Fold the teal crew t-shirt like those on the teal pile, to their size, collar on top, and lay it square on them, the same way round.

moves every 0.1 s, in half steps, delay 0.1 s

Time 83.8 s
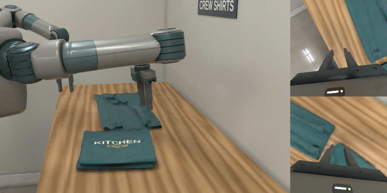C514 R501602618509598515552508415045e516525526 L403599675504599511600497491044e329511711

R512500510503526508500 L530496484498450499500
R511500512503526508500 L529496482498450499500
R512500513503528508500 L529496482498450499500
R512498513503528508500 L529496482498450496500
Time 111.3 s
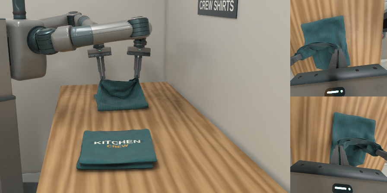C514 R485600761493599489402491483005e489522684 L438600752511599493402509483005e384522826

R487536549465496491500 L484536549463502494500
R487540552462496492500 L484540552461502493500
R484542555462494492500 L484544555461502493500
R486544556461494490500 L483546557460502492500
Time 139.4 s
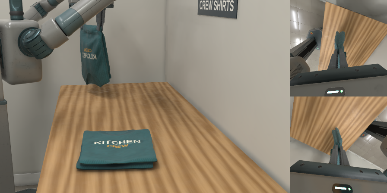C514 R434532766489598517417500444008e465476672 L403533812512598482583500556007e325507848

B502475456
B502470448
B502466440
B502461434
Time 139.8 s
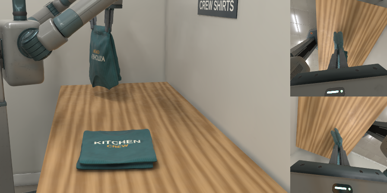C514 R449532745490598518411500454008e469476648 L424532795510598481589500546007e350506840

B502458427
B501455422
B501454418
B502452415
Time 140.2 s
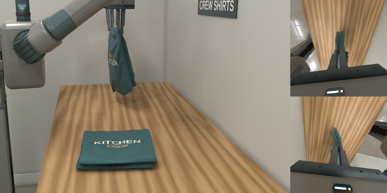C514 R468532707494598519404500473008e468476609 L453533761506598479596500527007e390507820

B502451413
B502450413
B501451414
B501452416
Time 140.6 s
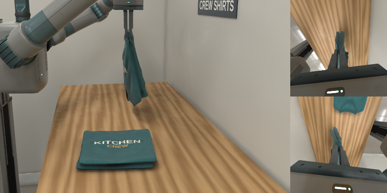C514 R480532657499598520400500497008e456476562 L479533713500598479600500503007e432507786

B501454420
B502457424
B502460429
B502464436
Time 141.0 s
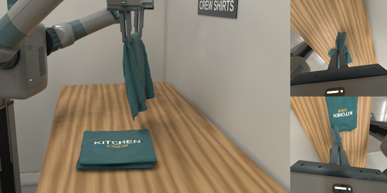C514 R480532608504598520402500520008e435476522 L491532663496598479598500480007e462507745

B502468444
B502473452
B502477460
B501483470
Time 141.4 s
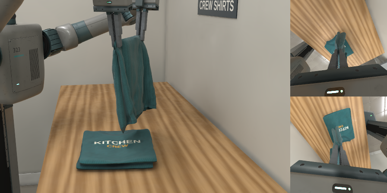C514 R473532574507598520407500536008e414476496 L493532626492598481593500464007e478507712

B501488479
B500494490
hold
hold
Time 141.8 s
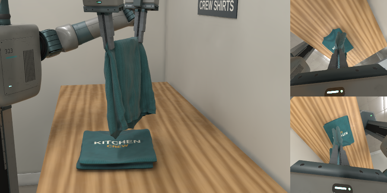C514 R468532561509598519409500542008e405476487 L492532611491598481591500458007e483507698

hold
hold
L495498496
hold
